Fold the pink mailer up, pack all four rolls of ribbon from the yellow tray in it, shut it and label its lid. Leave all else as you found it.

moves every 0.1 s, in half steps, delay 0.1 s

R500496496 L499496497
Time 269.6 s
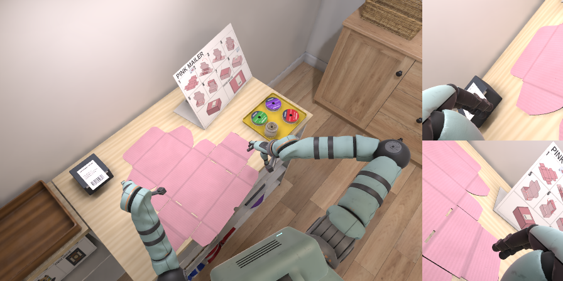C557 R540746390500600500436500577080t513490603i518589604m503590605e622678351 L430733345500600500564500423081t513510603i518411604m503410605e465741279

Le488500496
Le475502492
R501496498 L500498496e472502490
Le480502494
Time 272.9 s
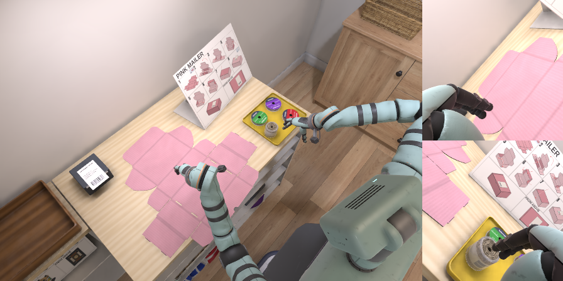C557 R579746417500600500428500569080t513490603i518589604m503590605e665678388 L475733361500600500572500430081t513510603i518411604m503410605e512741297

R502486497e500492500 L502484497e452484478
R502476497e503486499 L501476496e431468463
R501472496e504490501 L499474494e421454456
R501476496e504494501 L501476496e416444456
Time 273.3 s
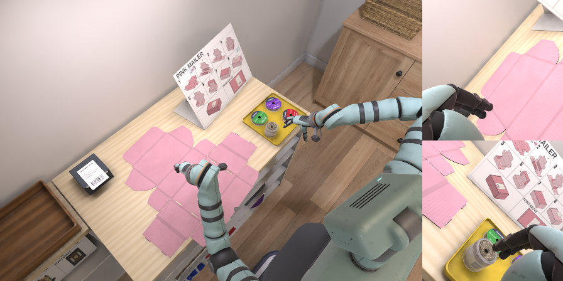C557 R579742417500600500428500569080t513490603i518589604m503590605e666674387 L475729361499600499572500430081t513510603i518411604m503410605e499735290

R501482498e502496501 L499484497e427448461
Re499500502 Le460470478
hold
hold
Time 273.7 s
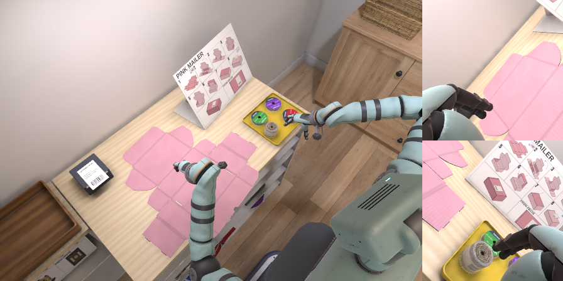C557 R579741417500600500428500569080t513490603i518589604m503590605e666673388 L475728361499600499572500430081t513510603i518411604m503410605e490728285

hold
R501496496
hold
Li499500500m500504500
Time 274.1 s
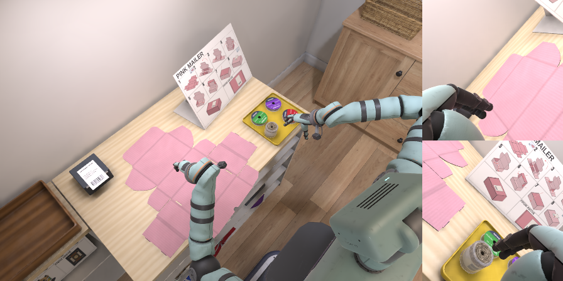C557 R579741417500600500428500569080t513490603i518589604m503590605e666673388 L475728361500600500572500430081t513510603i518411604m503410605e490728285

Li498500500m500524497
Li496500500m501545480
Li496500500m501546466
Lm501529461
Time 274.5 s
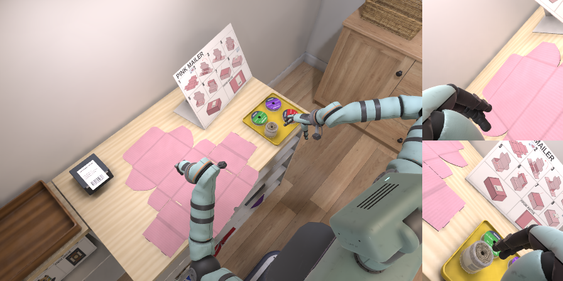C557 R579741417500600500428500569080t513490603i518589604m503590605e666673388 L475728361500600500572500430066t513510603i515411604m504452589e490728285

Lm500511478
hold
Lm501501496
hold
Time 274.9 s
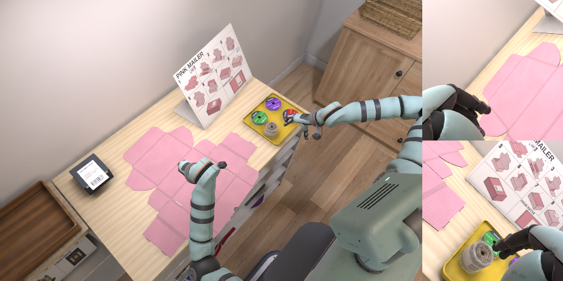C557 R579741417500600500428500569080t513490603i518589604m503590605e666673388 L475728361500600500572500430060t513510603i513412604m505463566e490728285

Ri499500500m500496500
Ri498500500m500476497
Ri496500500m501455480
Ri496500500m501454466
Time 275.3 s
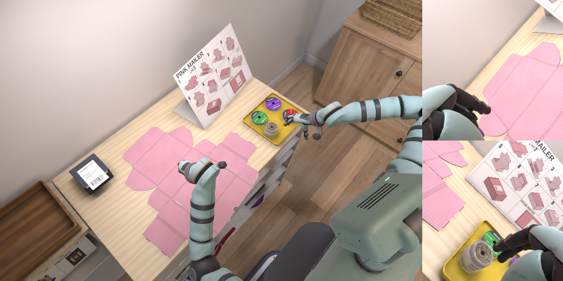C557 R579741417500600500428500569075t513490603i516589604m504566602e666673388 L475728361500600500572500430060t513511603i513412604m506464563e490728285

Rm501471461
Rm501489475
hold
Rm500499496
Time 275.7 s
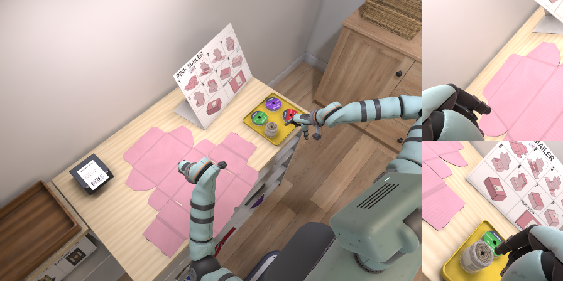C557 R579741417500600500428500569060t513490603i513588604m505537564e666673388 L475728361500600500572500430060t513511603i513412604m506464563e490728285

R498498496 L498500496
R477504499m500500499 L491510489
R453514502498498499500 L480524479498498499500
R426524503498496496500 L469538474498496496500
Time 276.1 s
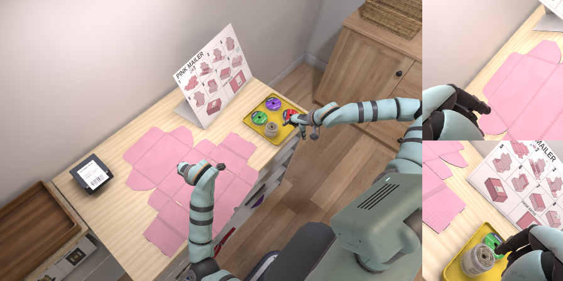C557 R574743417500600499428501569060t513489603i513588604m505537563e663684391 L473730359500600499572499431060t513511603i513412604m506464563e489730282

R407530502498494496500 L461548469498494496500
R398532501498494496500 L457552464498494496500
R398532501499496497500 L458552462496496495500
R398532501499496497500 L460552463498496496500
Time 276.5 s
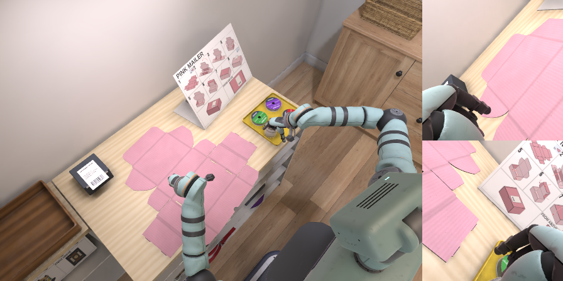C557 R553750419504600496425506566060t513489603i513588604m505537563e643705398 L464743352504600497575495434060t513511603i513412604m506464563e487734273

R401532501499494497500 L460552463498494496500
R402532502498494499500 L460552466498494496500
R400532505498496499500 L460552466498496496500
R400532505499496497500 L458552465498496496500
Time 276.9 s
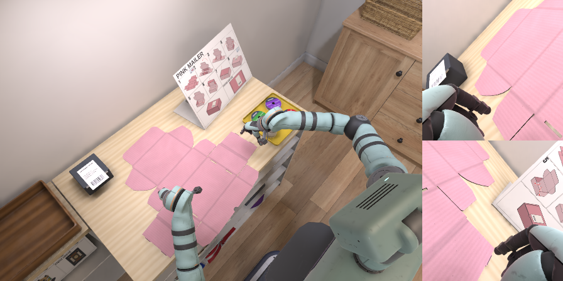C557 R530759420507600494423510563060t513489603i513588604m505537563e619714399 L455755345507600495577491437060t513511603i513412604m506464563e485737264

R401532504499496497500 L458550465498494496500
R417528502498496499500 L465542469497496498500
R437520501 L475532476498498499500
R466510501 L488516485498498499500
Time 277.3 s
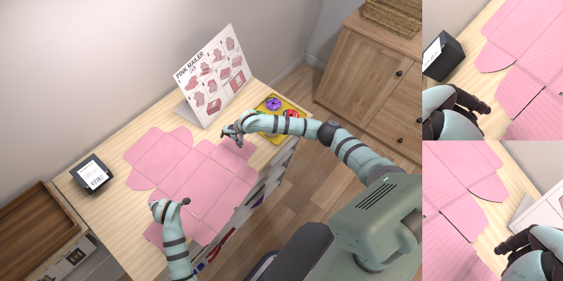C557 R511765420510599492421513560060t513489603i513588604m505537563e599717395 L447765338510599493578488439060t513511603i513412604m506464563e484738258

R492502502502500501500 L499502494
R503498502
hold
hold
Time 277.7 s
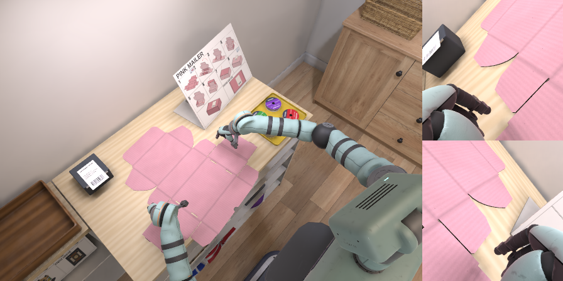C557 R510766421510599493421512560060t513489603i513588604m505537563e597717394 L447766338510599492579488440060t513511603i513412604m506464563e484738258

L501498498
R503496499
R504494498 L504496498
L504494498
hold
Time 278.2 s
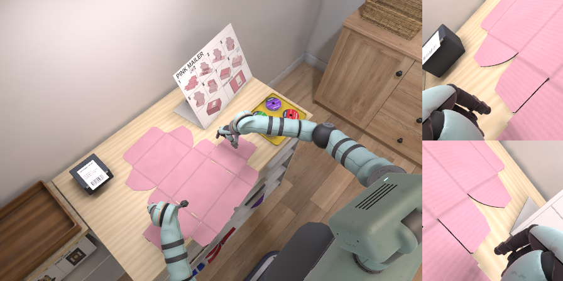C557 R510766421510599493421512560060t513489603i513588604m505537563e597717394 L447766338510599492579488440060t513511603i513412604m506464563e484738258

hold
hold
R501526498 L499528497
R499554497 L501554496
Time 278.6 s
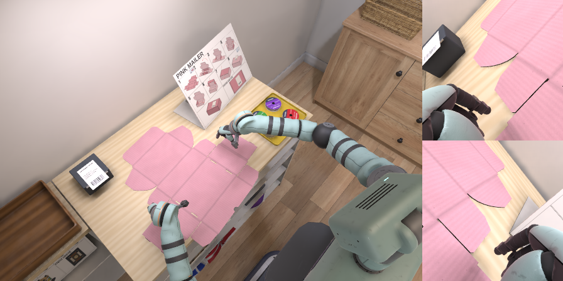C557 R510768421510599493421512560060t513489603i513588604m505537563e597718394 L447769337510599492579487440060t513511603i513412604m506464563e485738258

R498548499 L502546497
R501528498 L501528498
R502512497 L501512498
hold
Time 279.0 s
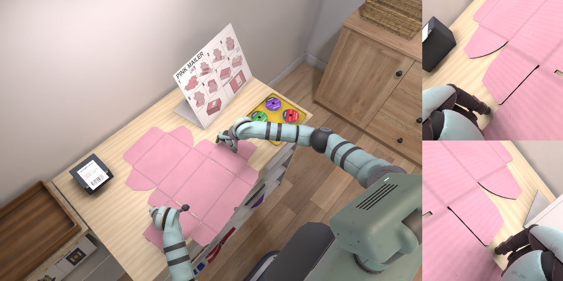C557 R510775420509599493421511560061t513489603i513589604m505537563e596721392 L447775337509599493579489439061t513511603i513411604m506464563e486740257

Li500499500
hold
R501504498 L501506498
R503502492 L507506500
R504500483 L516504501i501500500
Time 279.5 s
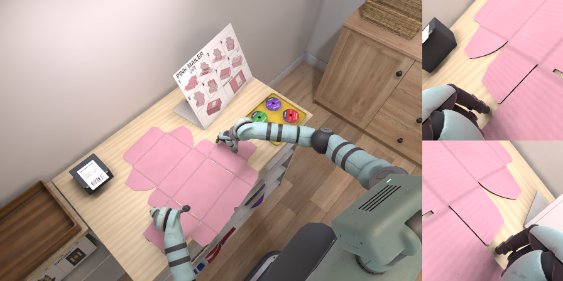C557 R510775420509599494421511560061t513489603i512590604m505537563e596721392 L447775337508599494579489439061t513511603i512410603m506464563e486740257

R503500478 L521502502
R507498476 L524500500i503504502
R516498477498502499500i502498501 L533498486499506497500e503506481
R524498475498504499500 L542498470499514497500i503507503
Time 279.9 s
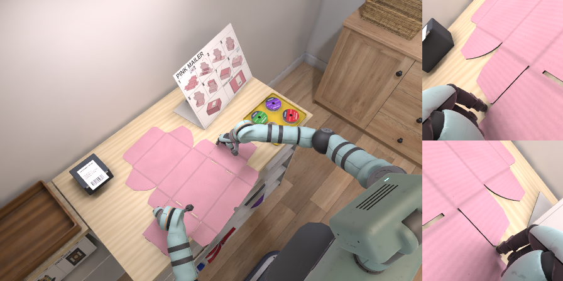C557 R511775416509599493421511560061t513489603i512590603m505537563e599722392 L452775338509599493579489439063t513511603i512407602m506464563e488742254

R534498470498504499500 L544498462498518499500i502507503
R539498464498506499500i501498501 L539500466498516499500i502507503
R541498465498508499500 L517500482498510496500
R541500465498508499500i502498501 L497500498i502506502
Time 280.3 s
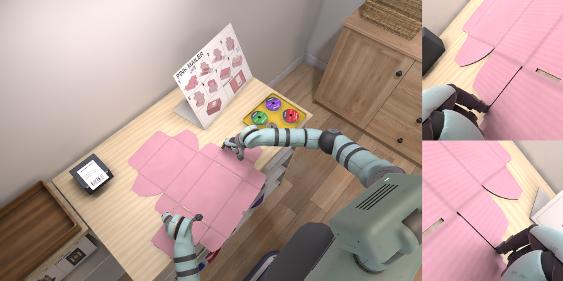C557 R518775410508599493424511564061t513489603i512589604m505537563e608725393 L459775331508599493572489431061t513511603i513410603m506464563e489744247

R539500463498506499500 L493502503i502505502
R538500465499506497500
R533500469499506497500 L499504497498500499500
R524500478498504499500i501497501 Li501501500
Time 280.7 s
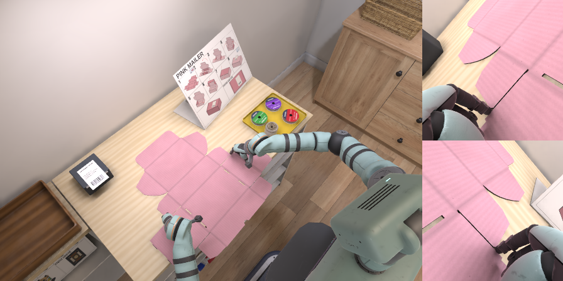C557 R527775403508599493428511568061t513489603i513590604m505537563e615727392 L458775331508599492571489430060t513511603i514414605m506464563e489744247

R513500494
R502498508 Li500499500
R499498509
Ri499498500 Li500498499
